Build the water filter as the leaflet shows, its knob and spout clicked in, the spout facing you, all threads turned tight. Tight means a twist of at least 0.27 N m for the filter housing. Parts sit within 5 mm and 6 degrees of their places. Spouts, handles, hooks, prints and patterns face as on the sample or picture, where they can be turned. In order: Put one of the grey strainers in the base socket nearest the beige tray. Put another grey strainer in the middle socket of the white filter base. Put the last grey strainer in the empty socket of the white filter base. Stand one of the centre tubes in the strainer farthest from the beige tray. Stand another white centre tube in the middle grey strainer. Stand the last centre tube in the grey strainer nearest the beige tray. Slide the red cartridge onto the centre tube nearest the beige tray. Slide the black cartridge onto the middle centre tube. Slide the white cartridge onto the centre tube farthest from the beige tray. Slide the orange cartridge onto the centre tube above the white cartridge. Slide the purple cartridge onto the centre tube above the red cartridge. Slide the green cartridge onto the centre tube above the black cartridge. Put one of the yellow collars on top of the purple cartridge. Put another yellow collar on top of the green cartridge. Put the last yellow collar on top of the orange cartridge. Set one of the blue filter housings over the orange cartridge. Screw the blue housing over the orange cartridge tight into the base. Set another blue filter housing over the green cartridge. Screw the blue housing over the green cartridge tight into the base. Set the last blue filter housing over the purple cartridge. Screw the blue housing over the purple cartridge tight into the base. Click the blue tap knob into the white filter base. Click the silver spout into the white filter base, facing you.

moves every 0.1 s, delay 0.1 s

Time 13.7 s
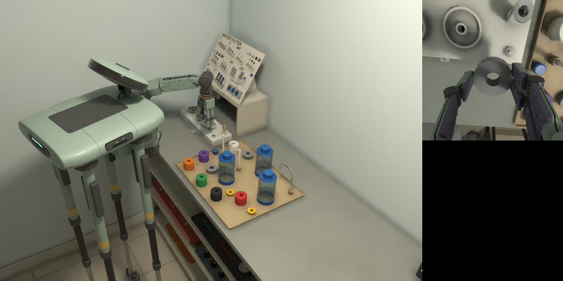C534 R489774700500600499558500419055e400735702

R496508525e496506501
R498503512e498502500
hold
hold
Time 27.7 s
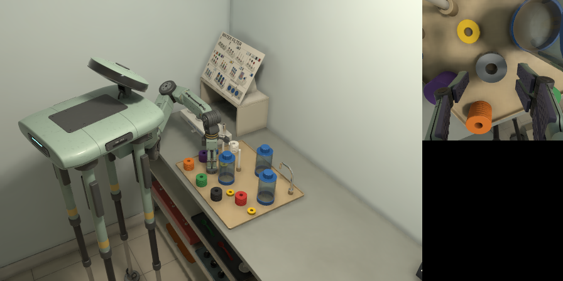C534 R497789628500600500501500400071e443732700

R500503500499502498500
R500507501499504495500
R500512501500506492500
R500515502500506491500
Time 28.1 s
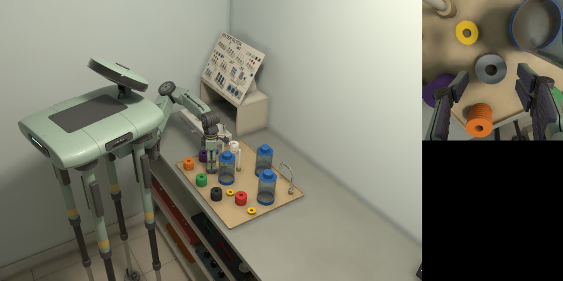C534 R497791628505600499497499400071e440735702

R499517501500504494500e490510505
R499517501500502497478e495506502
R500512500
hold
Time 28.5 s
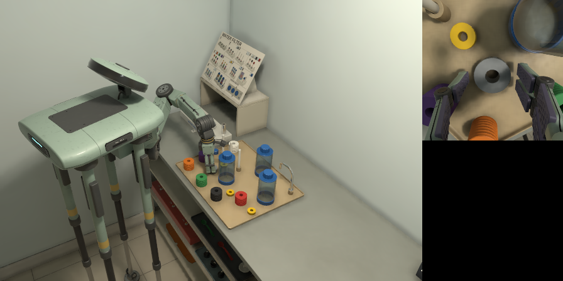C534 R497798628513599499492500400067e438738703

hold
hold
R500500500
hold
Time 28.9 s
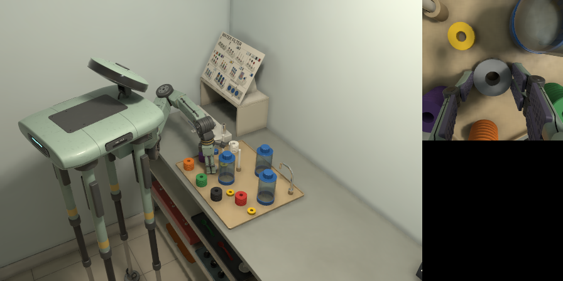C534 R497798628513599499492500400056e438738703

hold
hold
R500492501
R499481503500499500500
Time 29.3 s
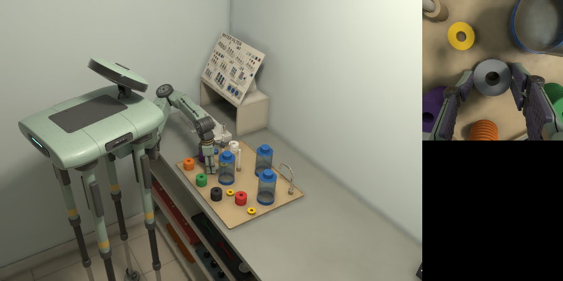C534 R497798628512599499492500400056e437738703

R498467509500497501500
R496457517500494501500e479486500
R493460530500490500500e467489501
R490469541500487500500e457496503
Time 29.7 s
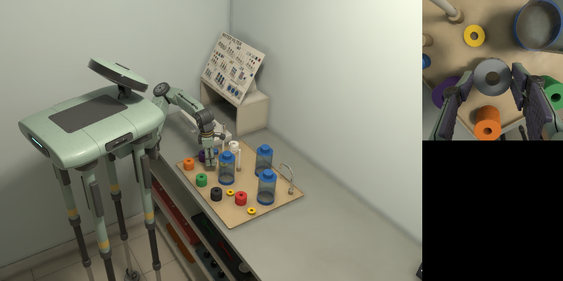C534 R495782635513599500500500400056e429734703

R488483551500484500500e452505503
R486494555500482501500e452510502
R486499556501481501500e454510500
R486500557501481500500e457510497
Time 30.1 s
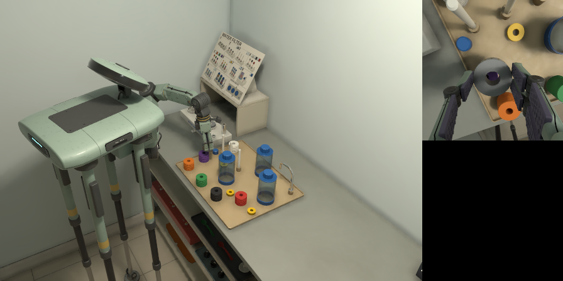C534 R490777654512599501521499402056e409738704

R486500557501482500500e462509495
R486500557501482500500e465508494
R486500557501481500500e470506493
R486500557501481500500e470495489
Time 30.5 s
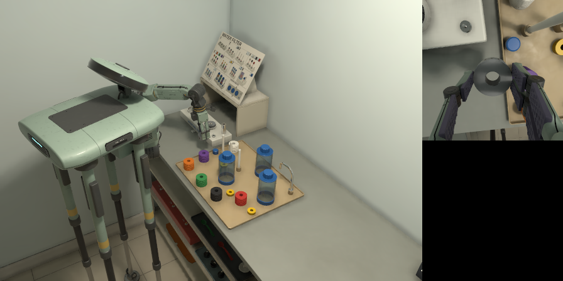C534 R484777678511599505546499411056e394742702

R487500557501481500500e473484486
R486499557501481500500e480489489
R486499558501481500500e486496493
R486500556501482500500e491500496
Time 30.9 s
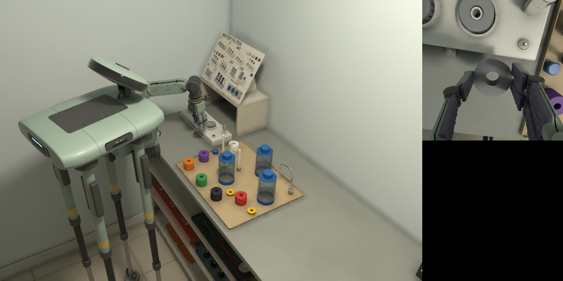C534 R479777701509599508568499427056e385738698

R487500557501482500500e495498497
R486500557501481500500e499499499
R487500556501482500500e503499501
R487500556501482500500e505499502
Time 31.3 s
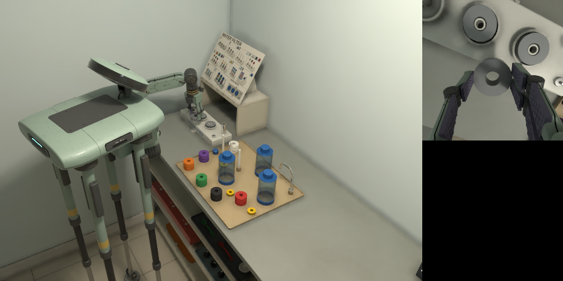C534 R473777725507599510585499447056e384738697

R488499555501482500500e509498503
R488499552501483500500e511498504
R491500541501487500500
R495500526501492500500
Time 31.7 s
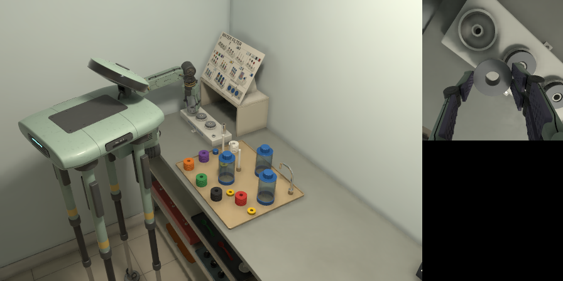C534 R467776747504599511595499469056e388738699

R498500512501495501500
R500500504
R501500500501500500500
hold
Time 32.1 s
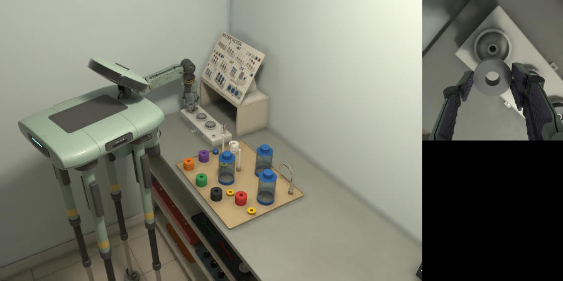C534 R466776752503599512597500475056e389738699

hold
R501501504
R503502510
R505504518
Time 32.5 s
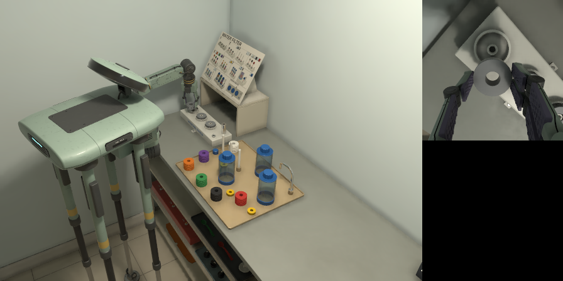C534 R466777752503599512597500475056e390738700

R506506522
R505508519
R503509513e507502503
R501509506e502501501
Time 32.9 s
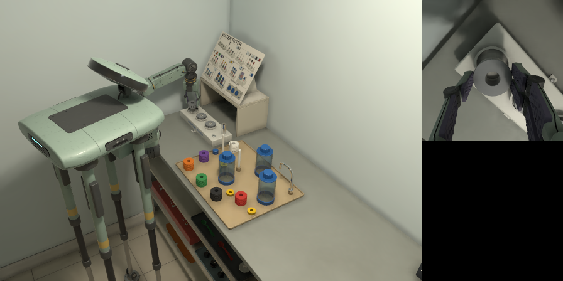C534 R468779760503599512597500475056e395740702

R501511502
R500514500
R500515500
R500513500
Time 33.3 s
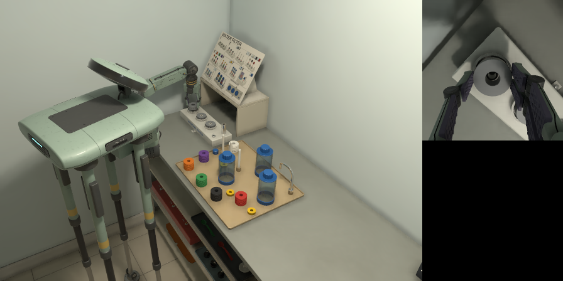C534 R469784761503599512597500475056e394743703

R500510500
R500506500
hold
hold
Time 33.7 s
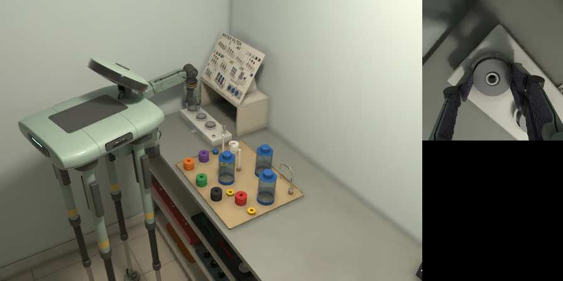C534 R469788761503599512597500475056e394744703

R500501500500500500512
hold
hold
R500499499
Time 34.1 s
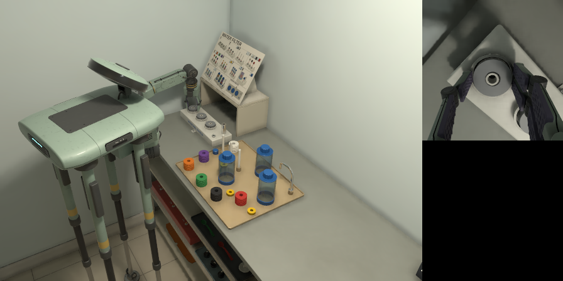C534 R469788761503599512597500475068e394744703

R500492499
R501485498
R505480490499500500500e503487498
R509479479e501485497
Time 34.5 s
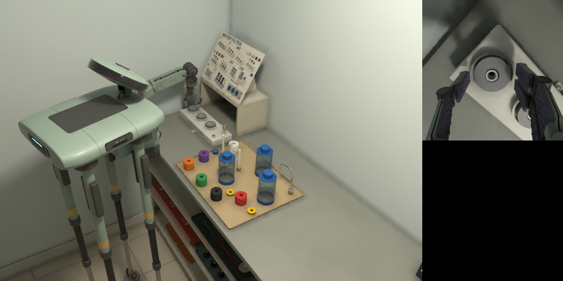C534 R469783760504599512597500475068e395742702

R514482465499500501500e499487496
R518488456498500501460e500490497
R522490451e502491498
R521490451498500500500e503491498
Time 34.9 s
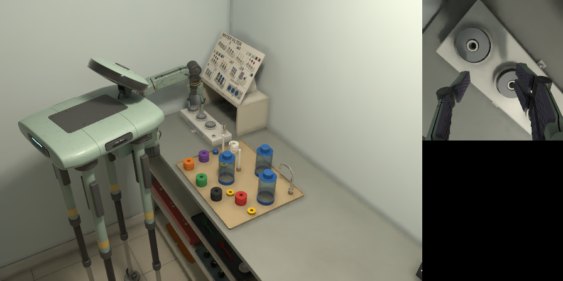C534 R477777743503599510597500475064e394737701

R521490450498500500500e507491499
R522491449497500500500e510492500
R522491450497500501500e512490500
R521491451e514490500
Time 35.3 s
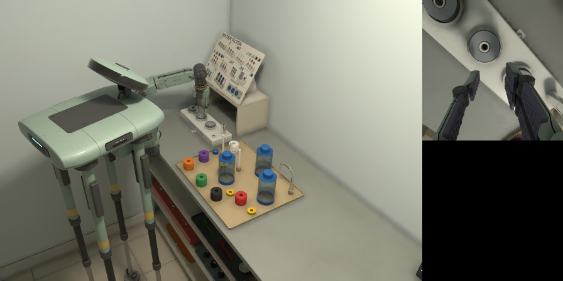C534 R485773722502600508597500475030e398733701

R521490451498500500500e516488499
R521491451497500500500e518489499
R522490450497500500500e521488499
R521491450497500501500e523488499
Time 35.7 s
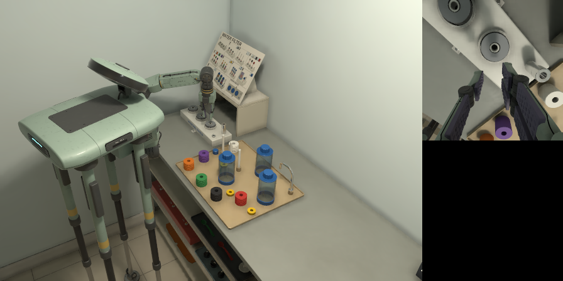C534 R494769702502600505597500475028e405728700

R521490451e525487498
R521491451498500500500e526487497
R521491451497500500500
R521491451e534501501
